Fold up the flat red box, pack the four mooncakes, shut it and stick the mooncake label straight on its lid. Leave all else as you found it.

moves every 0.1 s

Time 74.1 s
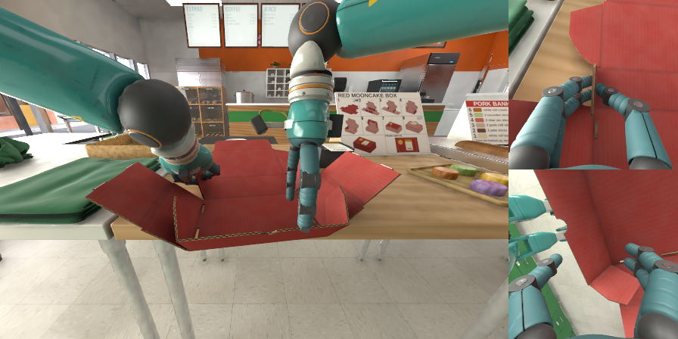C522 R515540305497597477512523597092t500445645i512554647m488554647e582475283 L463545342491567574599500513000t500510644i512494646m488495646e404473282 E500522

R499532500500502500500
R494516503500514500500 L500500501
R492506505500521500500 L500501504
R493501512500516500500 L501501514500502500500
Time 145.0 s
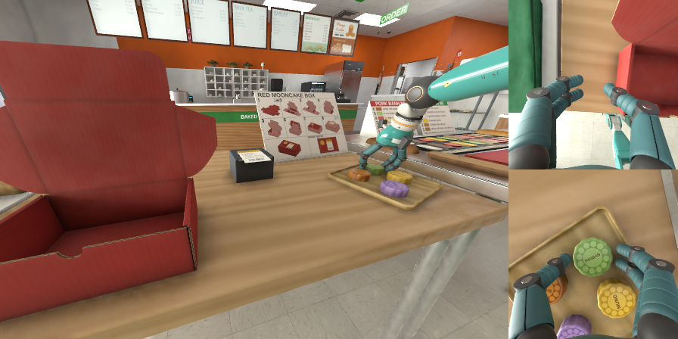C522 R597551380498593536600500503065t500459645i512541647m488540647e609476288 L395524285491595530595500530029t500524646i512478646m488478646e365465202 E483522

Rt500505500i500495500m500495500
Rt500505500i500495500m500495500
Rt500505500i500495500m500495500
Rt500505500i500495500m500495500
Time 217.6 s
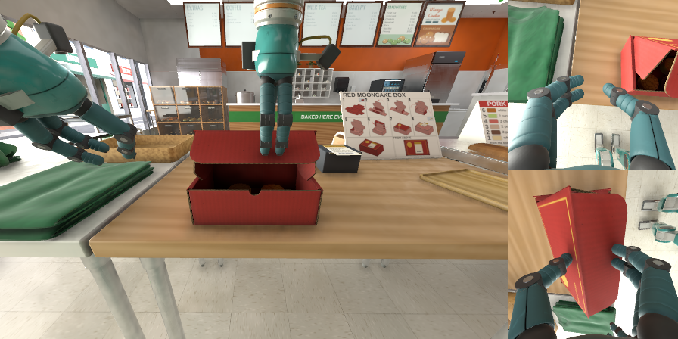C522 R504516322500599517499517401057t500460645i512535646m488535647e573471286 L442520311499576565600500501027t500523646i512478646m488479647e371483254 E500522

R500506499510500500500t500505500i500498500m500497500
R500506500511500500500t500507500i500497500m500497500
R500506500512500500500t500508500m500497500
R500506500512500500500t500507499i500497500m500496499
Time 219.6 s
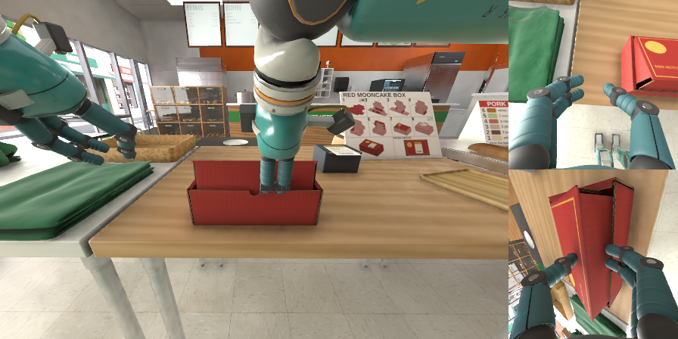C522 R504529319501581558499558419040t500469646i512526646m488526647e578481284 L442520311499576565600500501027t500523646i512478646m488479647e371483254 E500522

R500505498473500500500t500499500i500505501m500505500
R500506499473500500500i500504500
R500507501474500501500m500504500
R500510502474500501500
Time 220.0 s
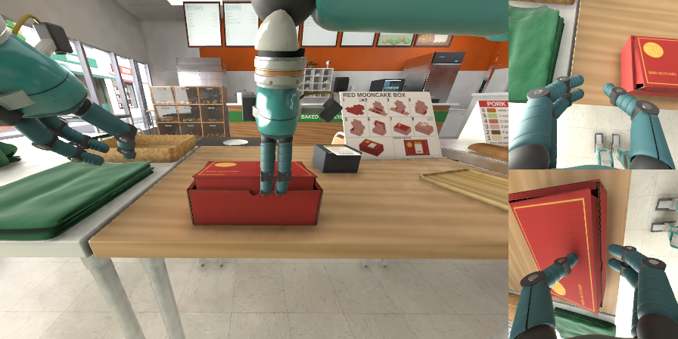C522 R504532318501597522499522403045t500468645i512530647m488530647e576480285 L442520311499576565600500501027t500523646i512478646m488479647e371483254 E500522

R500513503476500500500
R499509502485500500500
hold
hold
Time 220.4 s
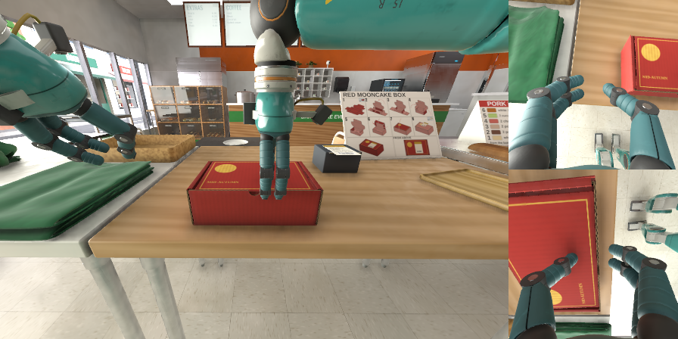C522 R504534318500600504499504400045t500468645i512530647m488530647e572482286 L442520311499576565600500501027t500523646i512478646m488479647e371483254 E500522

R500502500500500500500
R500502500
R500500500t500504500i500496500m500496500
R503489500t500505500i500495500m500495500
R507477500500498500500i500495500m500495500
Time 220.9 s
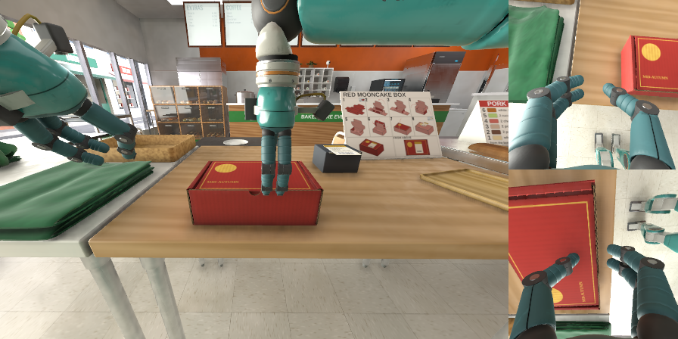C522 R505531318500600504499504400038t500472645i512527647m488527647e573481285 L442520311499576565600500501027t500523646i512478646m488479647e371483254 E500522

R513473500504491499500t500505500i500495500m500495500
R520477499507483497500t500505500i500496500m500495500
R526481499509475495500t500505499i500496499m500496499
R530482499511471495500t500502500i500498500m500498500
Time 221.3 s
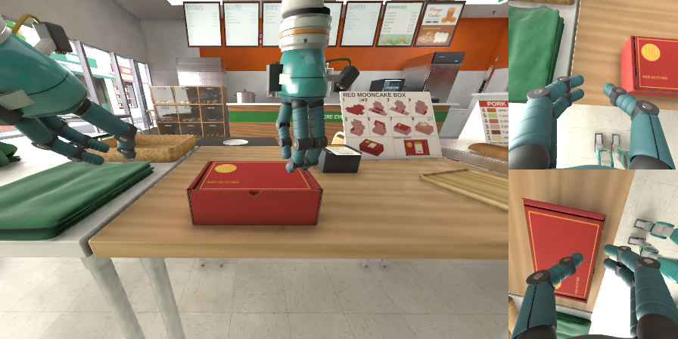C522 R514521318503599515528514405028t500477645i512522646m488522646e581474284 L442520311499576565600500501027t500523646i512478646m488479647e371483254 E500522

R531484499512469495500t500507498i500495499m500495499
R531485498512469494500t500499500i500501500m500501500
R531490496512470491500t500499501i500500501m500501501e534486482
R531496493512471489500t500497501m500502501
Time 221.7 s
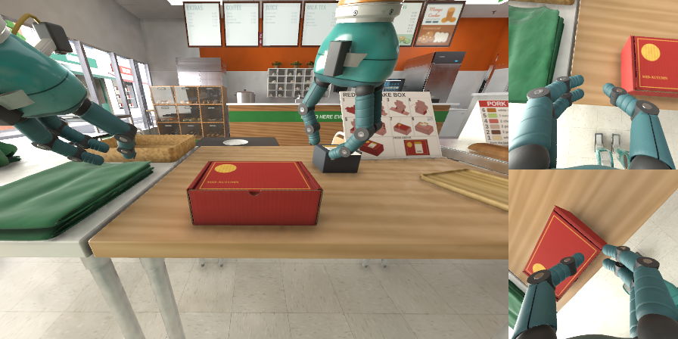C522 R528516317503594534569523431027t500478645i512522647m488522646e596468277 L442520311499576565600500501027t500523646i512478646m488479647e371483254 E500522

R531501491512472487500
R532504491512473485500
R532505490512473485500
R532504490512473485500
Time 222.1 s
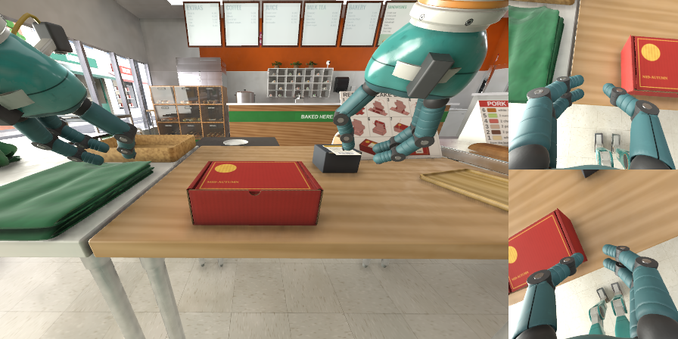C522 R542517313505585552594514469028t500477645i512522647m488522647e610466266 L442520311499576565600500501027t500523646i512478646m488479647e371483254 E500522

R533505490513473485500
R530504491512474486500
R518502494507484491500
R506501498
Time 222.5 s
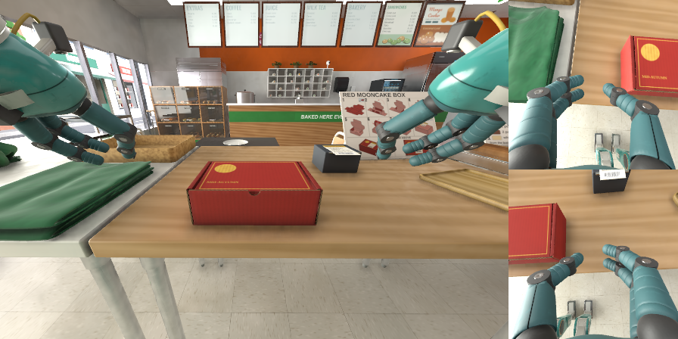C522 R552518310501576565600500499028t500477645i512522647m488522647e622464252 L442520311499576565600500501027t500523646i512478646m488479647e371483254 E500522

hold
hold
R500499500500500500500
hold
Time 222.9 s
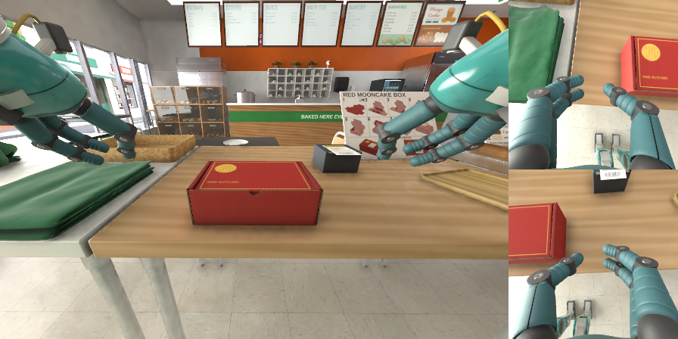C522 R552518310501576564600499499028t500477645i512522647m488522647e622464252 L442520311499576565600500501027t500523646i512478646m488479647e371483254 E500522

R500501500
R497504499498501502500
R493508496495501506500
R488512492492502510500
